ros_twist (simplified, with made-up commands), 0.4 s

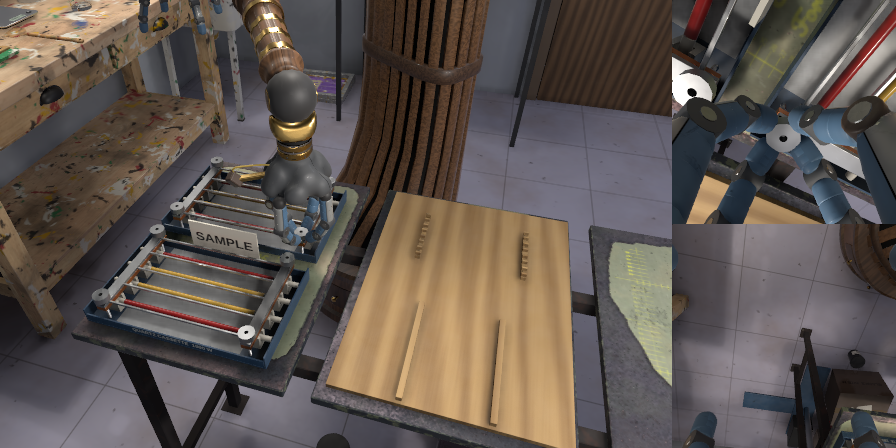R 462 -353 236, 0 0 -100, 0 100 0, 195, tips 0 -110 179, 109 0 179, 0 109 179, -109 0 179. L 628 399 66, 0 0 -100, 36 -93 0, 20, tips 0 19 178, 20 -1 178, -1 -20 178, -20 1 178. Camera 1049 1027 730, -48 -59 -65, -77 63 -1

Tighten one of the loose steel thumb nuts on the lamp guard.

right_twist: {linear: {x: 0.000, y: 0.000, z: 0.000}, angular: {x: 0.00, y: 0.00, z: 0.00}}
right_gripper: {position: 0.195}
right_thumb: {thumb_x: 0.000, thumb_y: 0.000, thumb_z: 0.000}
right_index: {index_x: 0.000, index_y: 0.000, index_z: 0.000}
right_middle: {middle_x: 0.000, middle_y: 0.000, middle_z: 0.000}
right_ring: {ring_x: 0.000, ring_y: 0.000, ring_z: 0.000}
left_twist: {linear: {x: 0.000, y: -0.001, z: 0.000}, angular: {x: -0.01, y: -0.01, z: -1.04}}
left_gripper: {position: 0.005}
left_thumb: {thumb_x: 0.000, thumb_y: 0.000, thumb_z: 0.000}
left_index: {index_x: 0.000, index_y: 0.003, index_z: 0.001}
left_middle: {middle_x: 0.000, middle_y: 0.000, middle_z: 0.000}
left_ring: {ring_x: -0.002, ring_y: -0.003, ring_z: -0.001}
